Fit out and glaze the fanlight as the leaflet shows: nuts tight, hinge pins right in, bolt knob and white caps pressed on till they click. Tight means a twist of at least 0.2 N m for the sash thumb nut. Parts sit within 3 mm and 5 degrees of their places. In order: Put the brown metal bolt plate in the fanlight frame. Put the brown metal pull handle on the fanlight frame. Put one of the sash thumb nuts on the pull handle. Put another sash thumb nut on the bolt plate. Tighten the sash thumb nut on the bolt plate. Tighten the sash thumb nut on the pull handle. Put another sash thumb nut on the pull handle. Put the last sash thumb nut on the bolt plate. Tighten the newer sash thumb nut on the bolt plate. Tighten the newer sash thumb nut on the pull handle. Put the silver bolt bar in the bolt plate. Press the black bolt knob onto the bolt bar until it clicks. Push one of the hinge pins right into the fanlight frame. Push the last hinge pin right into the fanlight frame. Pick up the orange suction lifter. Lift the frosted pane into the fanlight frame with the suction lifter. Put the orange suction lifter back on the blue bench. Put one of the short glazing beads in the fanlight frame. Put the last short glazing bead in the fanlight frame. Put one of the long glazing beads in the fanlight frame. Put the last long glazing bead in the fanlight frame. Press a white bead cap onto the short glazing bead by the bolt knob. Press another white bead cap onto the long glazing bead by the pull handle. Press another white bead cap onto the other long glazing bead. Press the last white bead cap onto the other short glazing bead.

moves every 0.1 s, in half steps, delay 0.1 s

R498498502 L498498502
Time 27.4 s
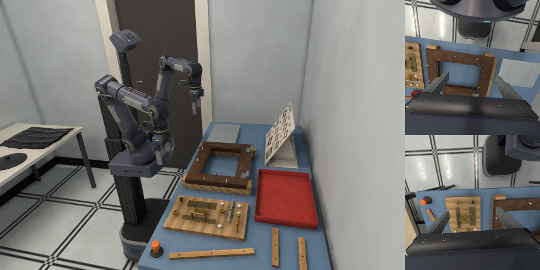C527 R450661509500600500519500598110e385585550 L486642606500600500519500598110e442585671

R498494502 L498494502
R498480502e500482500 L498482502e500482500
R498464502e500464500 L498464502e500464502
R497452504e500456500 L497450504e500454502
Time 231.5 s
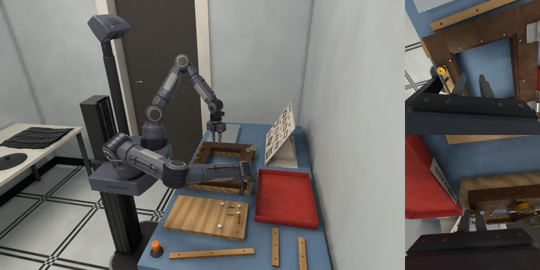C527 R548710528517571569403500523012e469648457 L513695603500600500583500444031e469581637

R502498514
R502498514
hold
hold
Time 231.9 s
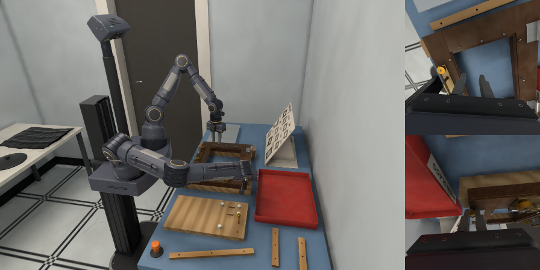C527 R548710528517571569403500524012e469648458 L513694602500600500583500444031e469581637

R501498508502500498514
R499498506502500498512
hold
hold
hold
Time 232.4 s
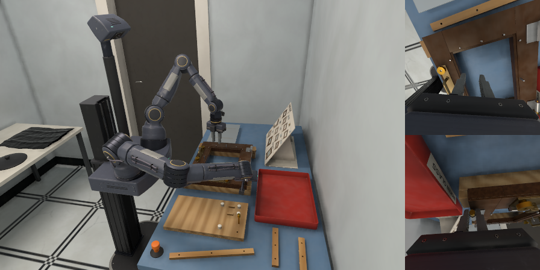C527 R548710529517570569403500523024e469648458 L513695603500600500583500444031e469581637

R500498498500500500500
hold
hold
hold
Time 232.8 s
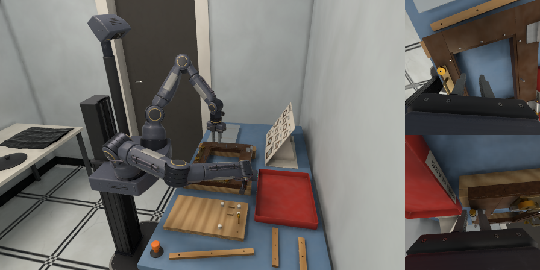C527 R549710529517570569403500523024e469648458 L513695603500600500583500444031e469581637

R492484487
R488466472 L499498496500500500497
R487446468 L500500478503504496507
R482436471 L503504454507510495500
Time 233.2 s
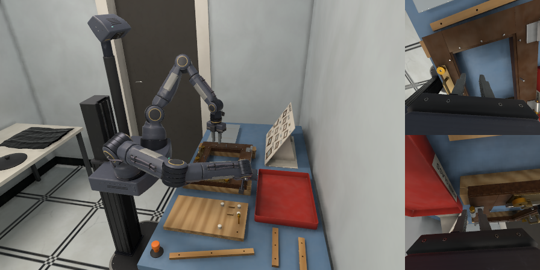C527 R547703524517570569403500524024e467644454 L513695601500600500582500443031e470581636

R466452462495508505500 L508506426511516492500
R449472449492518511500 L511508407512518490500
R435488437490526515500 L511508394512520488500
R428494432487528516500 L511508394512522488500
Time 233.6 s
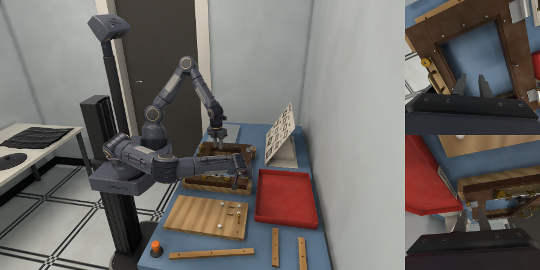C527 R538697514520575563406496535024e457632445 L516696583507599508574500433028e479583623

R423498427487528516500e432436459 L511508392512522486500
R421498424487528516500e429438464 L513508395512522486500
R421500424487528516500e431436475 L513506397512520486500
R419498424485530516500e430432483 L513506395510520485500
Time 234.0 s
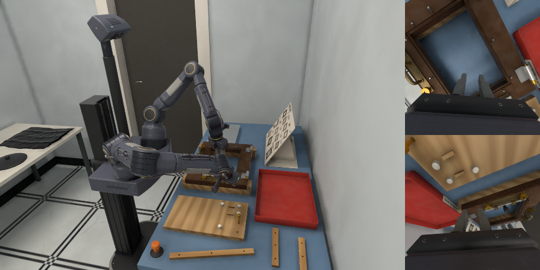C527 R522696498523583551417490555024e442618438 L519698560519597516563501422028e486587604

R419498424487528516500e433436491 L513508395508522485500
R419498424487528516500e434438497 L513508393508522485500
R421500424487528516500 L513508395509522483500
R419498426487528516500 L513506395507522483500
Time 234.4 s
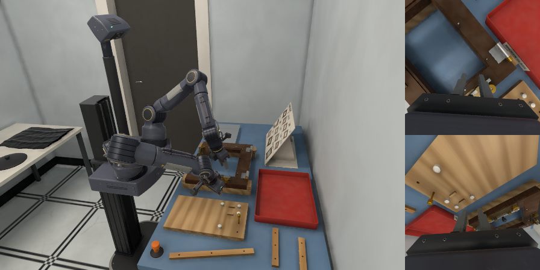C527 R505696481523590538432487572024e427604437 L522700537532593519549501413028e488594583

R419498426487528516500 L513506397507520483500
R419498426487528516500 L515506395507520483500
R417498424487528516500 L515508393507522483500
R417498424485528516500 L513506393505522483500
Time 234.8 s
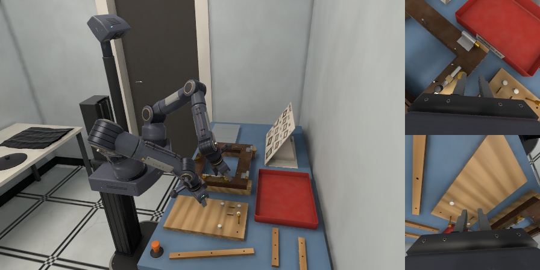C527 R488696465519595525450488586024e415593440 L526702514545587518536501407028e486603564

R417496426485530516500 L513506393503522482500e480554426
R418496428487528516500 L515506395503522482500
R419496426487528518500 L515506393503522482500
R418498428487528516500e471478518 L513504393503522480500
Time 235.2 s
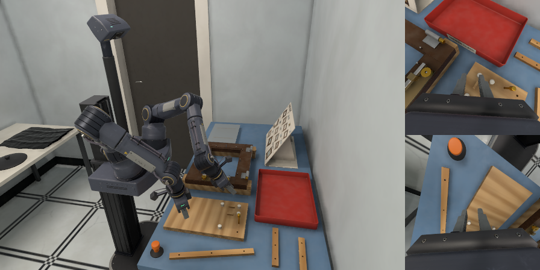C527 R470696449512599512471492595024e407584446 L529704491558580513521500402028e480615548

R416496428487528516500e471480518 L513506393501522480500
R420496430487528516500e477484517 L512504399501522482500
R438496445490522513500 L511504419500518486500
R457496465492514509500 L509500445498512489500
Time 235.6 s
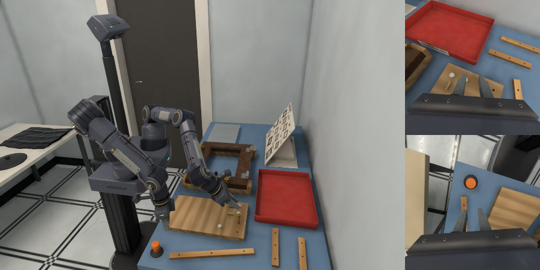C527 R455696434503600502491498600024e401580450 L531705469569572505507501400028e471630535

R475496482495508505500 L506498473
hold
L500498502
hold
hold
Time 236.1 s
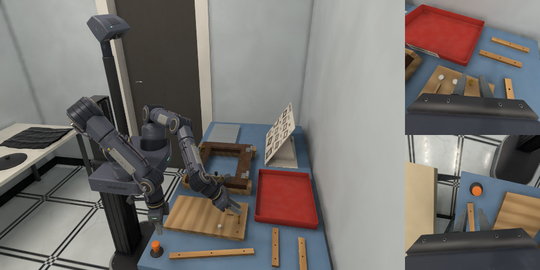C527 R452695431500600500494500600024e401580451 L532705466571571503504500400028e469634534

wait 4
R499498504 L499498506
R501498506
hold
hold
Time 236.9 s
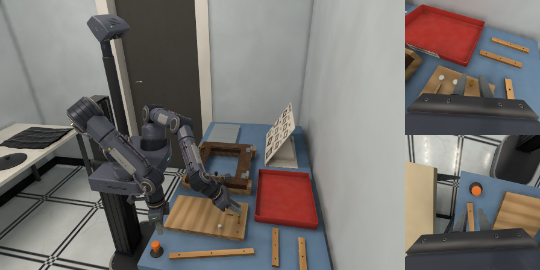C527 R452695432500600500494500600024e401580451 L532705466571571502504500400028e470633534

R498498502
L497500504
L495514503
L493528503500502500500
L493536503
L497532504
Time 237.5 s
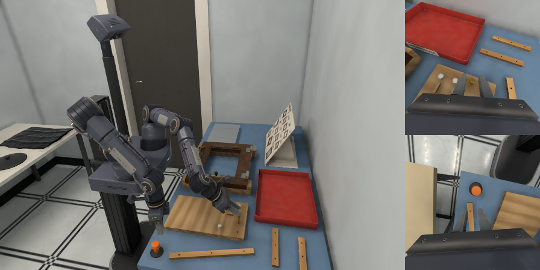C527 R452695432500600500494500600024e401580451 L532709466571571502503500400028e469636533

L499520504
hold
hold
L498498502500500500472
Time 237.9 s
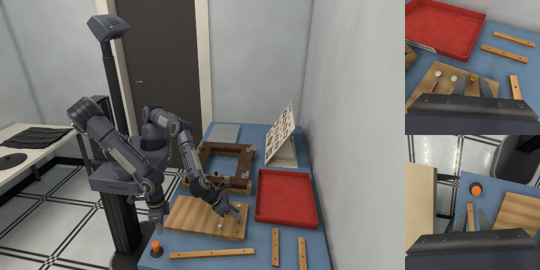C527 R452695432500600500494500600024e401580451 L532713466571571502503500400028e469638533

hold
hold
hold
hold
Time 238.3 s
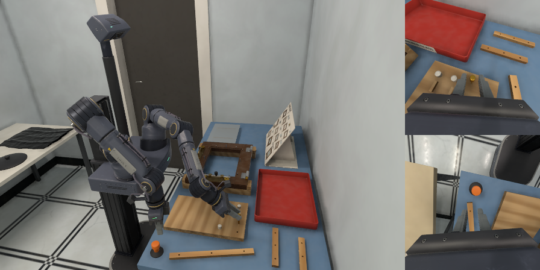C527 R452695432500600500494500600024e401580451 L532713466571571502503500400014e469638533

hold
hold
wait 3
R493514505500500500526 L497482504
R487530506 L497466504
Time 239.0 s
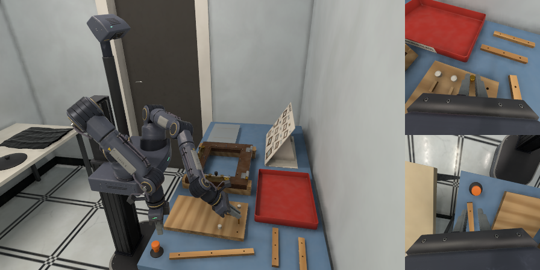C527 R452696432500600500494500600024e401580450 L532713466570571502503500400012e469637533

R478550509500502500500 L498450502
R472564512 L499444506
R469572513500502500500 L504438523502496502500
R469568513500504500500 L510442540501492508500
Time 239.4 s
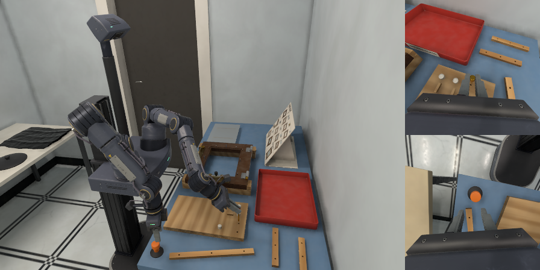C527 R447708433500600501495499600050e404586445 L531703467570571502503500400012e470628535

R476552510 L511462546499486516500
R485534508 L505484545498480524500
R491518505 L505496545496476528500
L506496548493476529500e540504531
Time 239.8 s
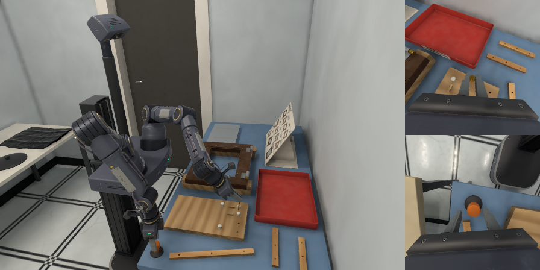C527 R443718435500600501497499600050e407590441 L533696475560580509515500401012e476622541

L508500552493476529500
L509500556493476529500
L507500556492476527500
L507500556490476527500
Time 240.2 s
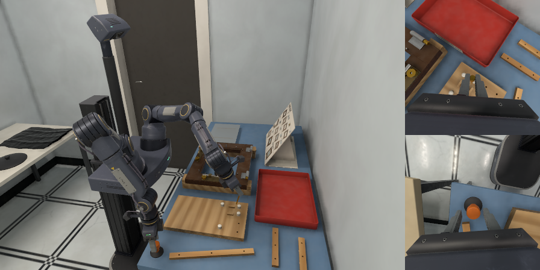C527 R443718435500600501497499600050e407590441 L535697486540591513532500405012e484622550

L509502556488474526500
L509500554488476526500
L509498554488476526500
L508498554486476526500
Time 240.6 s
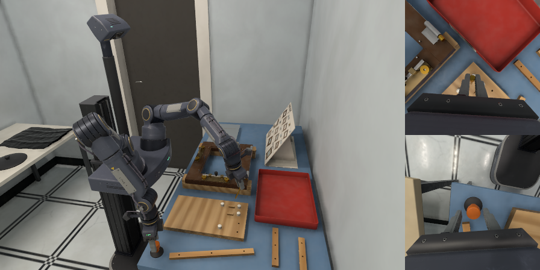C527 R443718435500600501497499600050e407590441 L538697497519598510548500413012e492621561

L508498554484476524500
L509498554482476523500
L510498550482476523500
L510498550482476523500
